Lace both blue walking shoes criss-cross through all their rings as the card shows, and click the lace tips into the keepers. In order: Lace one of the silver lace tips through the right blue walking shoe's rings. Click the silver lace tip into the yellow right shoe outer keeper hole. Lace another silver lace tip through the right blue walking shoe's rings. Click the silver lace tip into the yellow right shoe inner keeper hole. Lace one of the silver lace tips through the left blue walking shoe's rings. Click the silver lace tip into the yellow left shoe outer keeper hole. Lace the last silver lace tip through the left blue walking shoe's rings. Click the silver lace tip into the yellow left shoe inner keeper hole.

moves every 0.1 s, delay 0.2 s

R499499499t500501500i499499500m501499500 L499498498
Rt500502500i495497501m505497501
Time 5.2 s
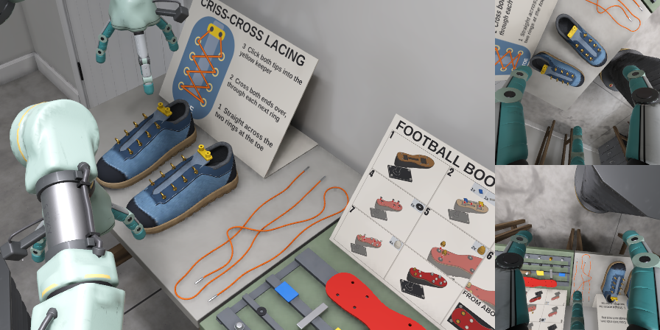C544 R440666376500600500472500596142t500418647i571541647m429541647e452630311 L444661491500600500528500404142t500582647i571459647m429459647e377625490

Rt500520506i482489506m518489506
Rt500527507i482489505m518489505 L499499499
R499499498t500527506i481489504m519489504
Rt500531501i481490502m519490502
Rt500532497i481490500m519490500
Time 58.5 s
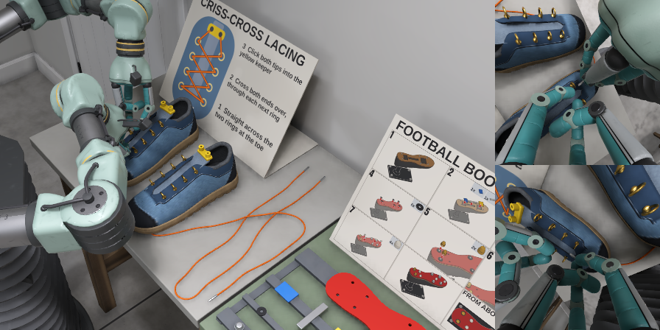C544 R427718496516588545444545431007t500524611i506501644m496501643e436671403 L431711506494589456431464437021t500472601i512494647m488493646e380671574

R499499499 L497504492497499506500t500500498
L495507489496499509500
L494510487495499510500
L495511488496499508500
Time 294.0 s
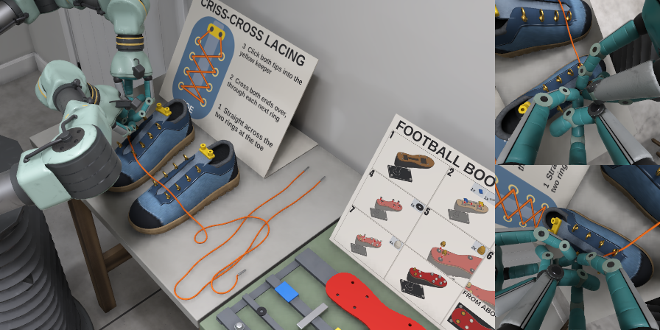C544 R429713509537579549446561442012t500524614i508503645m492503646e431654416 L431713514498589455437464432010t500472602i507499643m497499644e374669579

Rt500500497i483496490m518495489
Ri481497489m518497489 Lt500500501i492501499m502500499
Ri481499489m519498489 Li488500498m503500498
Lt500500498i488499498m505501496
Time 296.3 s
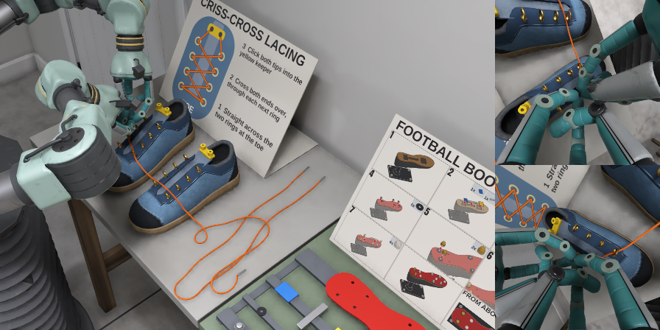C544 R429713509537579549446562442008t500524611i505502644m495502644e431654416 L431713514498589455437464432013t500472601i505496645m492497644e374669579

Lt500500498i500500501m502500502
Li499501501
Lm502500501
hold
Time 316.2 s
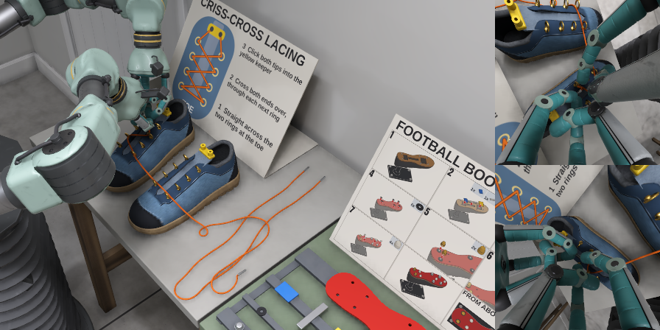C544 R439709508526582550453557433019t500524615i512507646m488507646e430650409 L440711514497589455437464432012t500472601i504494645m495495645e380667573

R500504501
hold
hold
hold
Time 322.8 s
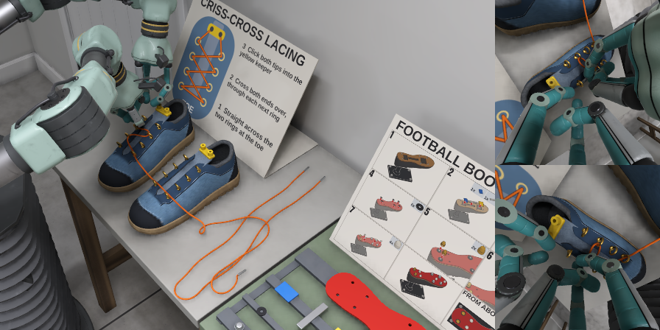C544 R433717517518595525445531423008t500524612i506503644m495503644e424648433 L438711526484592464438462431021t500472603i512493647m488493647e381662571

R501500501510503497500
R500500500514503494500
R499501499516503491500e508504479
R499501498518503490500 Lt500500501
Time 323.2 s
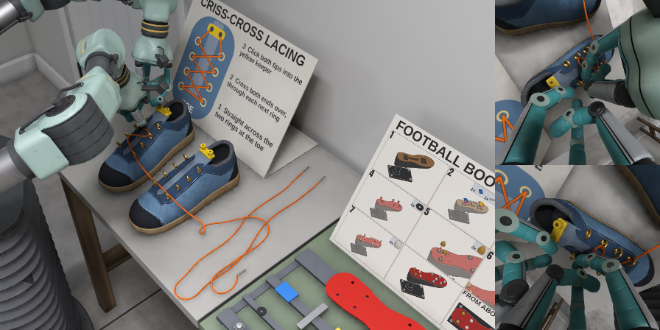C544 R434717518518593532442536427008t500524612i506503644m495503644e426651431 L438711526484592464438462431021t500472601i512493647m488493647e381662571

R498502498519504489500 Lt500500502
R497501498519504490500
R497501499518504491500
R497500499515503492500t500500498i494498498m505498498
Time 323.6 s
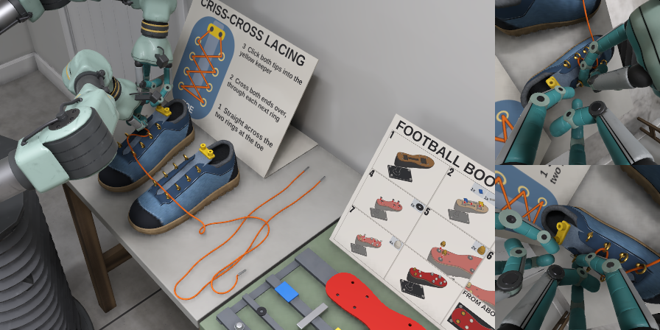C544 R434718519530582548445556438008t500524612i506503644m495503644e428652424 L438711526484592464438462431021t500472602i512493647m488493647e381662571

R498499499511502494500t500500499i491497497m507496497 Lt500500498
R498499500506501496500i489495495m509495496
Rt500500501i487495493m512494494
Ri485495491m514493492
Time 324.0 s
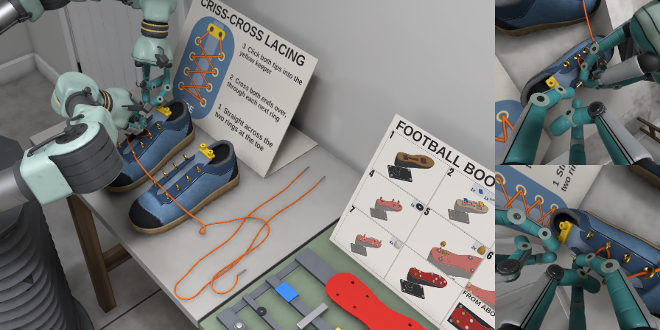C544 R434718519538572559448569449008t500524610i505503645m495503644e431656420 L438711526484592464438462431021t500472602i512493647m488493647e381662571

Rt500500502i484496489m516494489
Lt500500501
Lt500500502
R500498498
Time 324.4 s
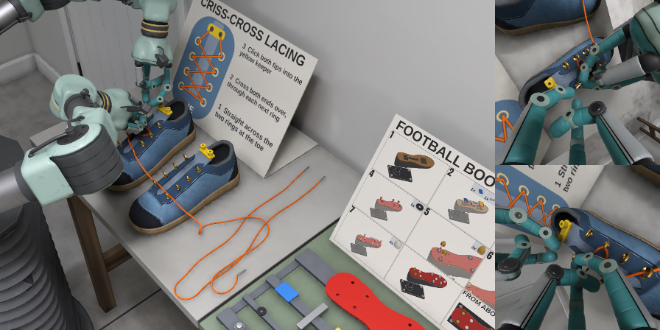C544 R433718519539570560449571451006t500524612i505500645m496500645e431656420 L438711526484592464438462431021t500472601i512493647m488493647e381662571

hold
hold
Lt500500498
hold
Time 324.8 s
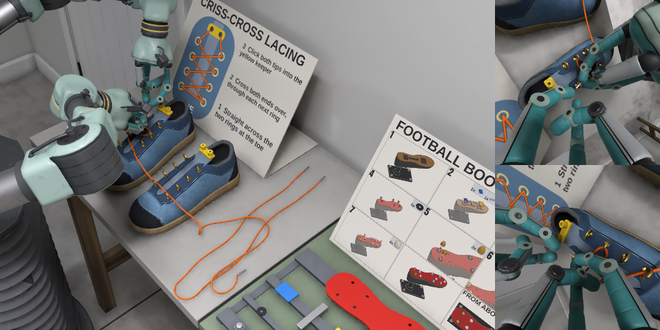C544 R434718519539570560449571451007t500524613i505500645m496500644e431656420 L438711526484592464438462431021t500472603i512493647m488493647e381662571

hold
L498501496501500499500
R500498499 L497503494
L495507492502500498500t500500501
L495508491502500498500t500500502
L496509492
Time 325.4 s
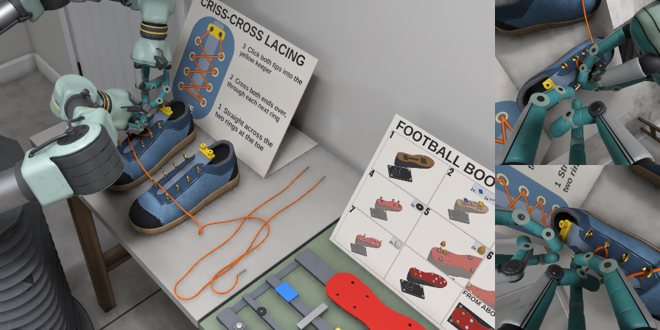C544 R434718519539570560449571451007t500524613i505500644m496500644e431656420 L438712525485592465438463431021t500472601i512493647m488493647e381662571

L497508494501500499500
R499498499 L498507496
L498505497t500500498
hold
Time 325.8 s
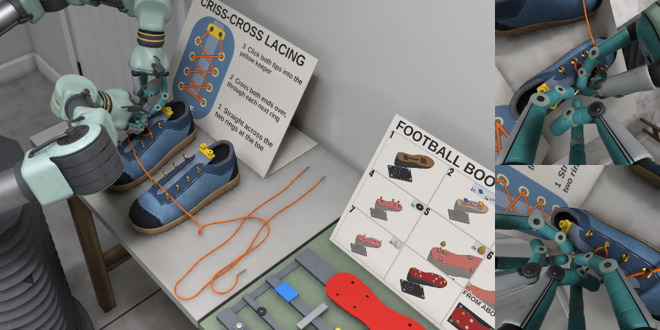C544 R434718519539570560449571451007t500524613i505500644m496500644e431656420 L437715523486593466437465430021t500472603i512493647m488493647e381664572

L499500498
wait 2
Lt500500501
Lt500500502
hold
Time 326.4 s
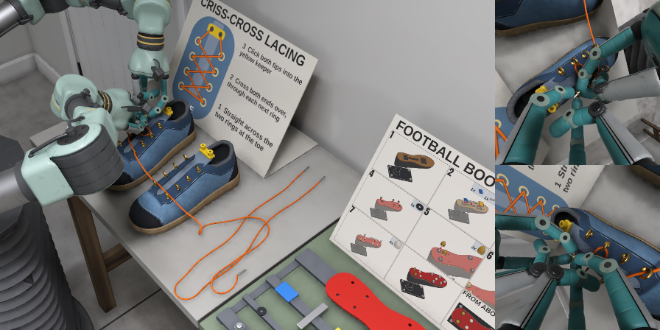C544 R434718519539570560449571451007t500524613i505500645m496500644e431656420 L436716523486593467437466430021t500472601i512493647m488493647e381665572

R499497499
hold
Lt500500498
hold
hold
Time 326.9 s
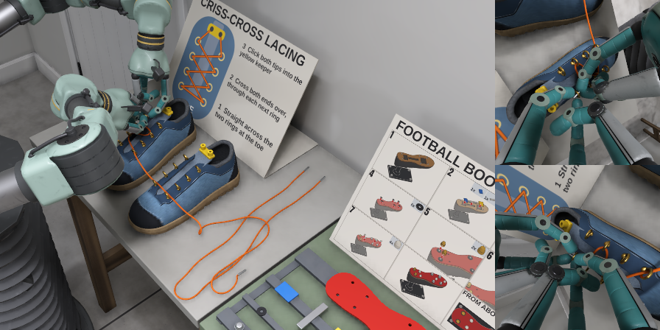C544 R434718519539570560449571451007t500524613i506500645m496500644e431656420 L436716523486593467437466430021t500472603i512493647m488493647e381665572

hold
L499498499
Lt500500501
Lt500500502
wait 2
Li490506496m509506496
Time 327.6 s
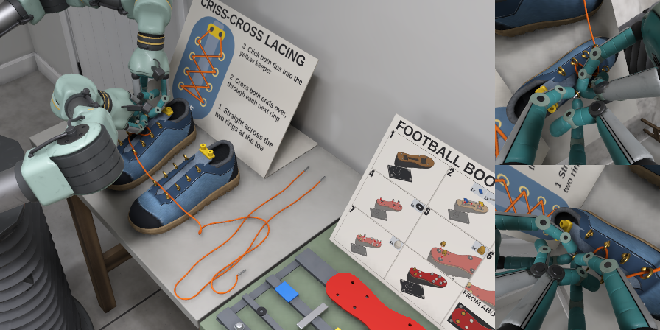C544 R434718519539570560449571451007t500524613i506500645m496500644e431656420 L437716523486593467437466430021t500472602i512493647m488493647e381665572

Lt500500498
hold
Ri496502498m503502498 Li490505495m511506494
Ri493503496m504503497 Li487505493m515507492
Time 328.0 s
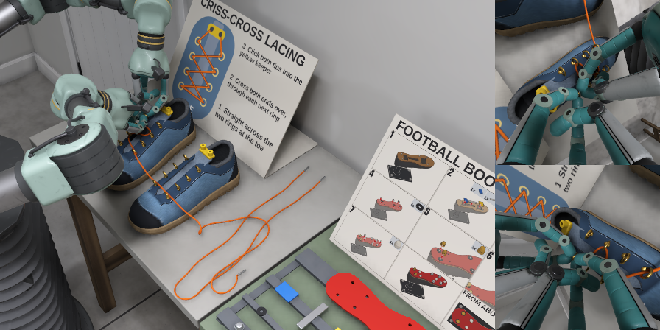C544 R434718519539570560449571451007t500524613i506500645m496500644e431656420 L437716523486593467437466430015t500472602i507497645m492496646e381665572

Ri491504494m505505496 L499499498i485504491m516506490
Rt500500501i489503493m507503495 Lt500500501i483503489m517505489
Ri486500492m510500494 Lt500500502i481501489m518503489
Rt500500498i484497491m513496493 Li480499489m519502489
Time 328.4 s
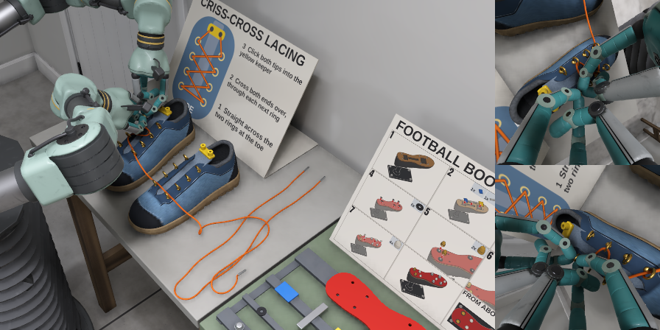C544 R434718519539570560449571451009t500524613i505504644m495504644e431656420 L436716523486593467437466430010t500472601i505500644m494499644e381665572

Li479498489m520500489
Lt500500498m520499488
Li479498488m521498488
Li480498488m521498488
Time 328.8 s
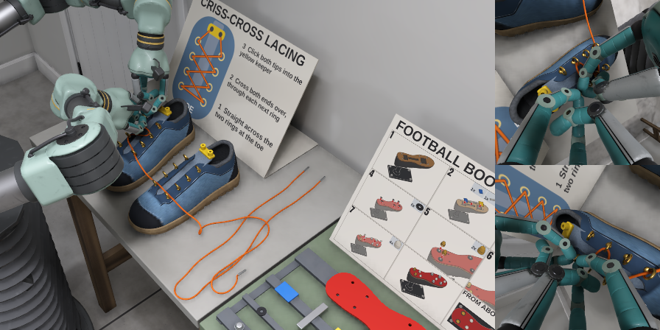C544 R434718519539570560449571451009t500524611i505504644m494504644e431656420 L436716523486593467437466430010t500472603i505499645m495498645e381665572

hold
Rt500500501i509505501m491505501
Rt500500502i508505500m492505500
Rt500500502i508504499m493505499
Ri506503502m495503502
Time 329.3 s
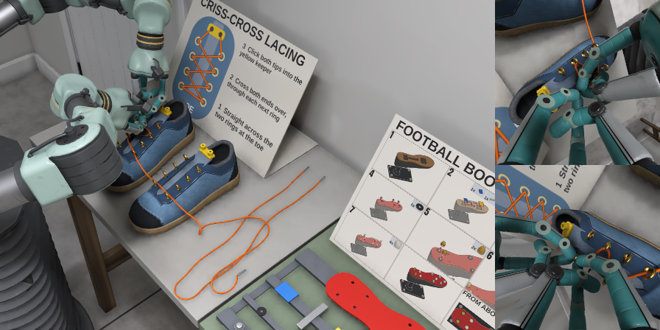C544 R434718519539570560449571451008t500524611i505503644m494503644e431656420 L436716523486593466437465430011t500472600i505498645m495497645e381665572

Rt500500498i502501503m499500503
Rt500500497i500500503m501499503
hold
Ri499500502
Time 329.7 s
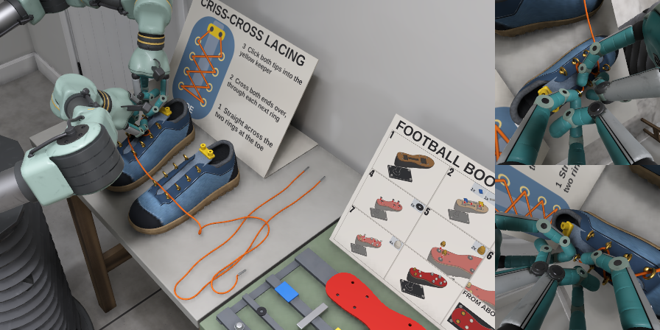C544 R434718519539570560449571451021t500524613i513507644m486509645e431656420 L437716523486593467437466430012t500472601i505496645m496494645e381665572

hold
Rt500500501i501501502
Rt500500502i502501502
R499499499501500500500t500500502i504502501
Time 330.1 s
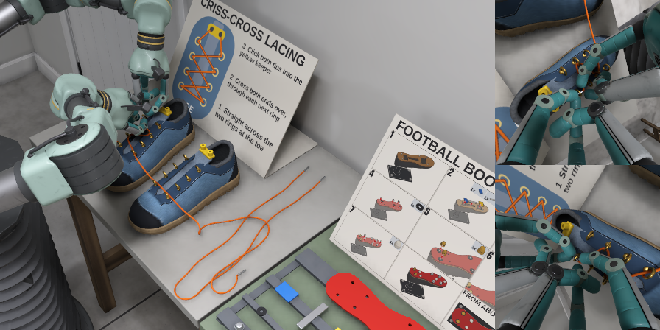C544 R434718519539570560449571451018t500524610i511506646m488507646e431656420 L437716523486593467437466430012t500472600i505496645m496494645e381665572

Rt500500502i505503501
R500500499t500500502i506503500
Rt500500502i506504501
hold
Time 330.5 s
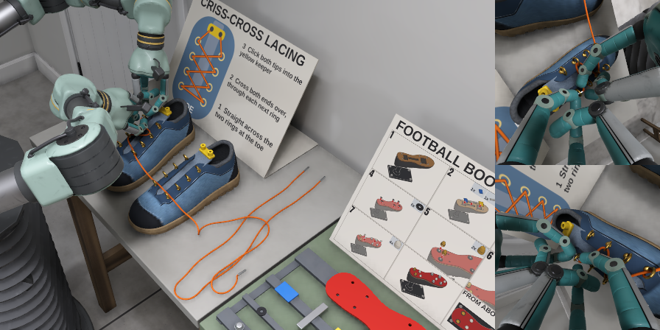C544 R434718519539569560449571451018t500524613i511506646m488507646e431656419 L437716523486593466437466430012t500472600i505496645m496494645e381665572

Ri505504503
Ri505504504
Ri503504504
Ri502503504
hold
Ri503504502
Ri505504501
Ri506504500
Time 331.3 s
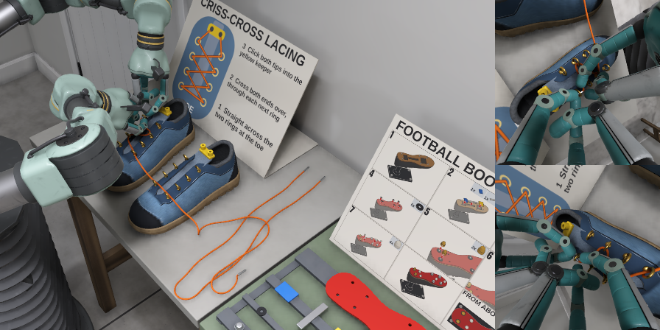C544 R434717519539569560449571452018t500524615i510506648m488507646e431656419 L436716523486593467437466430012t500472600i505496645m496494645e381665572

Ri507505500
Ri508505500
Ri508504502
Ri507504504
Ri501501503
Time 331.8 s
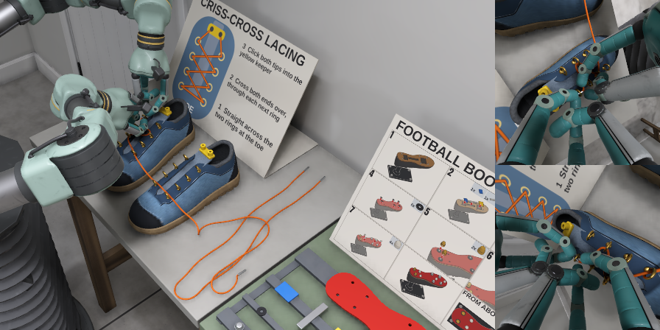C544 R434718519539569560449571452019t500524615i512507645m488507646e431656419 L437716523486593466437466430012t500472600i505496645m496494645e381665572

Ri497498502
Ri495497501
Ri495498501
Ri498500501 Lt500500501i496504496m503507497
Ri502502501 Lt500500502i494507494m504511495
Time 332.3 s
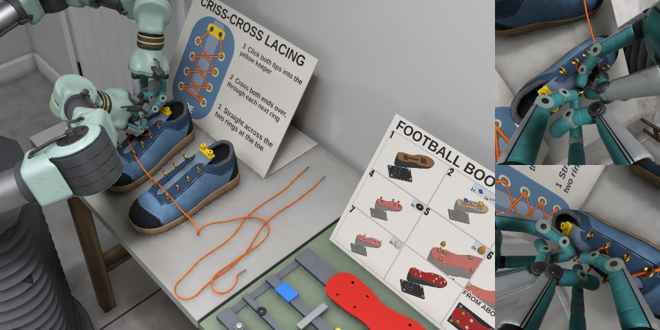C544 R434718519539569560449571452017t500524615i510506646m488507646e431656419 L437716523486593467437466430012t500472600i505496645m496494645e381665572

Ri506504501 Li492508492m506514492
Ri508505500 Li489507491m508513490
Ri508504499 Lt500500498i486504490m511511489
Ri509503500 Li483500491m515506490
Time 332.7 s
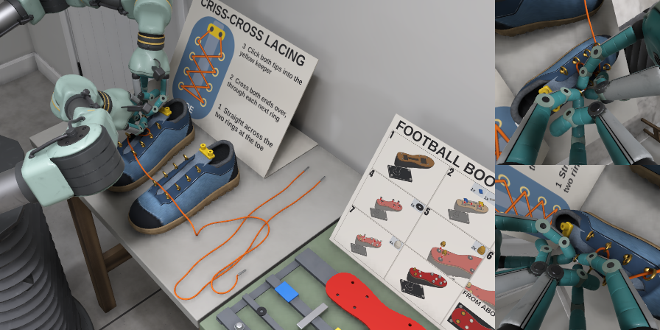C544 R434718519539569560449571451016t500524615i508505647m488507646e431657419 L437716523486593467437466430010t500472602i506499644m495499644e381665572

Ri511504502
Ri510503505
Ri504500504 Li504501502m498489505
Ri496499502 Lt500500501
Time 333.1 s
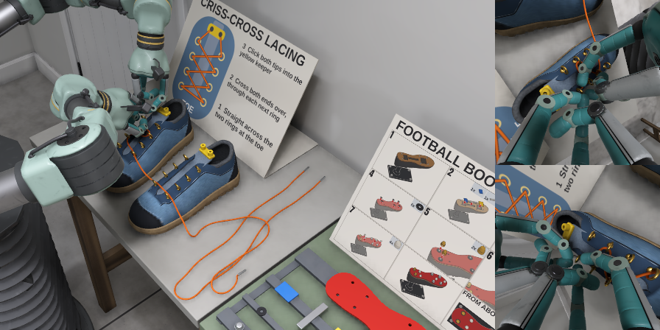C544 R434718519539569561449571452019t500524615i513507644m488507646e431656419 L436716523486593467437466430012t500472600i498498640m500510637e381665572

Ri492498501
Ri491500500 Lt500500502
Ri494503501 Li500506499
Ri500505502
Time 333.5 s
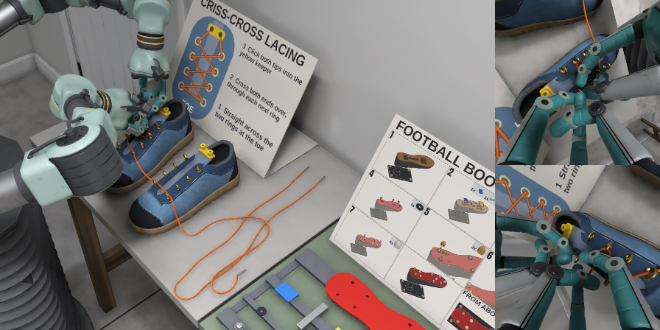C544 R434718519539569560449571452017t500524615i510504646m488507646e431656419 L437716523486593467437466430012t500472601i502493644m502506638e381665572

Ri505507502 Lt500500498
Ri509505501 Lm498494503
Ri509502500
Ri510500499
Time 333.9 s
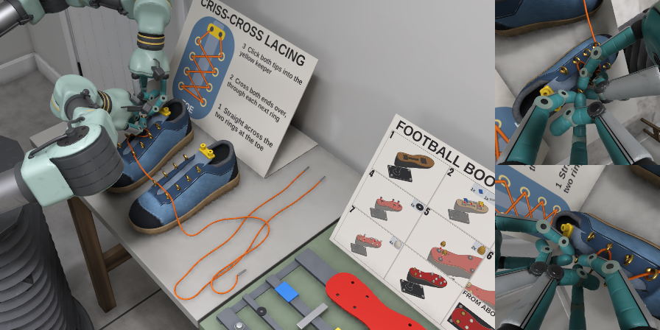C544 R434718519539569560449571452016t500524615i506507647m488507646e431656419 L437716523486593467437466430011t500472602i504493645m500504640e381665572

Ri513499500
Ri513499502 Lt500500501
Ri509500504
Ri497501503 Lt500500502
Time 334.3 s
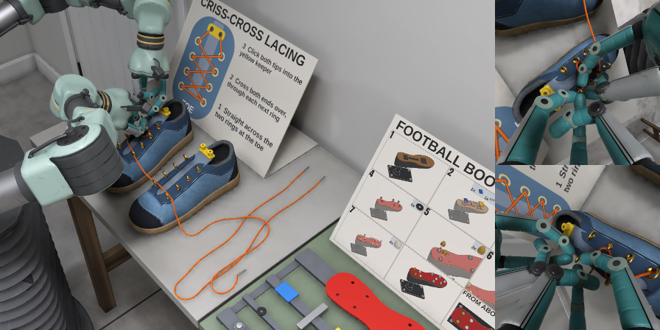C544 R434718519539569560449571451019t500524615i513506644m488507646e431657419 L436716523486593467437466430011t500472600i504493645m499504640e381665572

R498498499i490502501
R496496496i487505501
R492493493i486504499 Lt500500498
R487490490i484505497
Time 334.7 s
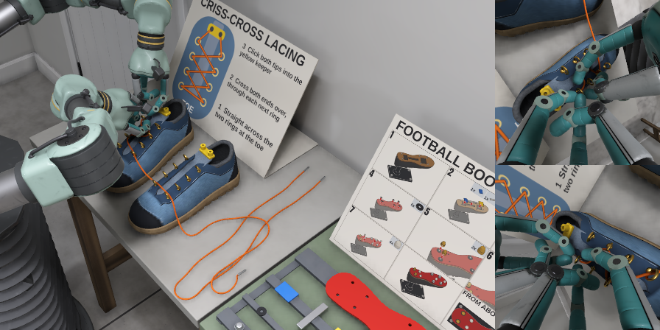C544 R434718519539569560449571452021t500524615i517505647m488507646e431657419 L437716523486593467437466430011t500472602i504494645m499504640e381665572

R483488487i486504494e497487493
R483487487i493503496e497487493 Li497507496
R488490489i505497499 Li497506497
R493493493i509496502 Lt500500501i497505497
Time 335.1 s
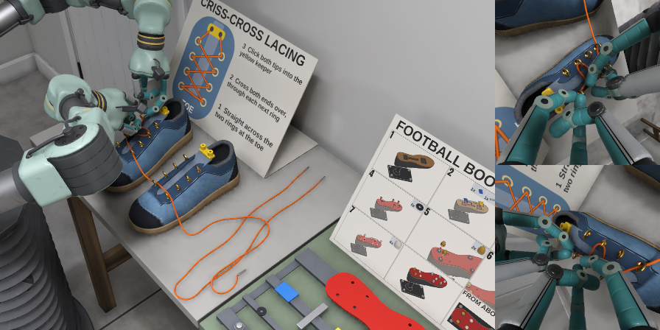C544 R431716516539569560449571452017t500524615i502511646m488507646e430654418 L437716523486593467437466430011t500472600i505494645m498504640e381665572

Ri509496502
Lt500500502i498505498
Rt500500497
hold
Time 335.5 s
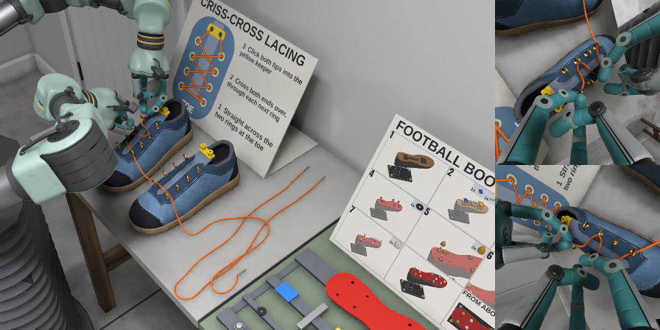C544 R428713514539569560449571452017t500524615i507508645m488507647e430651416 L436716523486593466437466430011t500472601i505494645m498504640e381665572

Lt500500498
hold
hold
R500498497498496499500t500500501 L498496499501499498500
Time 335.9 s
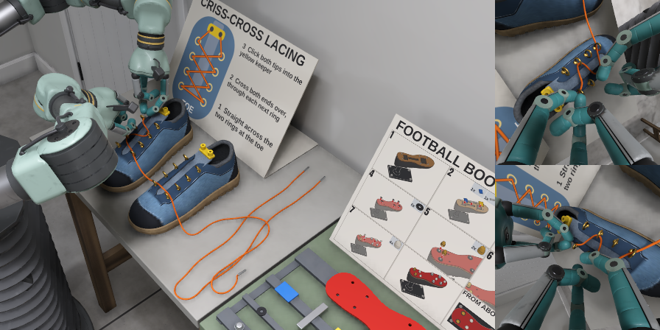C544 R428713514539569560449571452018t500524612i511506646m488507647e430651416 L437716523486593467437466430011t500472602i505494645m498504641e381665572

R501496494497491499500 L497494498503498495500
R503495491494486499500t500500502 L496492498504497492500t500500501
R504494489493482499500t500500502 L495492499504496491500
R504493489492480499500 L494493502502494490500t500500502
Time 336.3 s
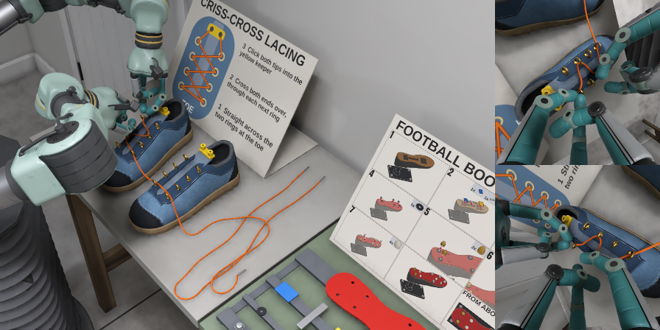C544 R428713513536570561453570447018t500524613i511507646m488507647e430651415 L436715523489594468437469429011t500472600i505494645m498503641e380664573

R505493489492479498500 L493494505501492490500
R505493490492479498500 L492496508499491491500
R505493490492479498500 L492496508498491492500t500500498
R504492490492479499500 L493495508497492494500
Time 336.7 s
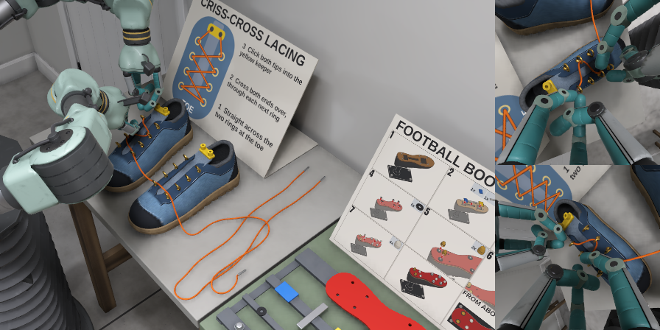C544 R429711510524576561467565432018t500524614i511506646m488507647e429648408 L435714524502595470440477424011t500472602i505495645m497503641e374664578

R504492489492479499500 L494492506497493496500
R504492489492478499500 L495488502499495498500
R504493489492478498500 L497484500502496499500
R504493490492478498500 L499479501508495500500t500500501
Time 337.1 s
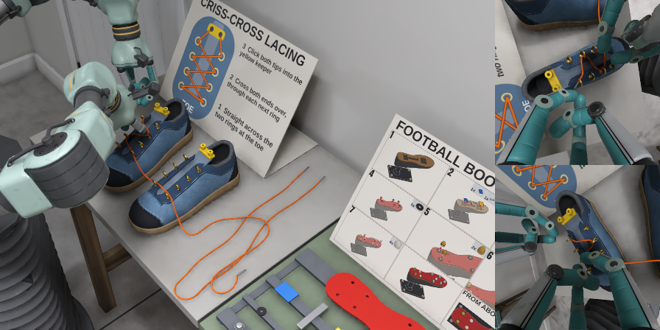C544 R431710507512580558483559421018t500524614i511506646m488507647e429647404 L433712527511594468445479419011t500472600i506495645m497503641e368666583

R504493490492478498500 L502475503513494501500
R503493490492478499500 L503473505517492502500t500500502
R503494490492478499500 L504473506520491502500
R503494489492479499500 L503473507521490501500
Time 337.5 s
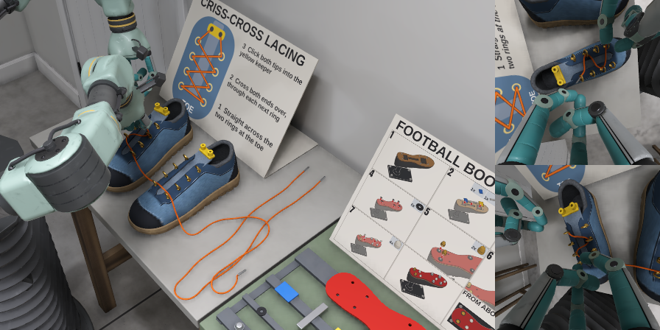C544 R432707503499586551508551414018t500524615i511506646m488507647e429648403 L433706528513596477450486414011t500472601i506495645m497503642e368661582

R503493490492479498500 L504472508521490501500t500500498
R503493490492479498500 L503472508521490500500
R503493491492479498500 L503473507520491500500
R503494491493481498500 L503475507519491499500
